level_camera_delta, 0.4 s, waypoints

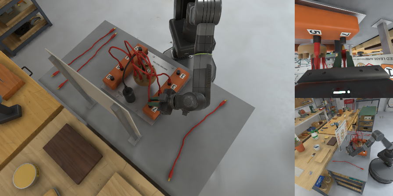R -65 857 380, -79 54 27, -33 -1 -94, 13. Base. Camera 981, -9 90 42, 100 10 0

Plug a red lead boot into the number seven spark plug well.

R499513500500500500487
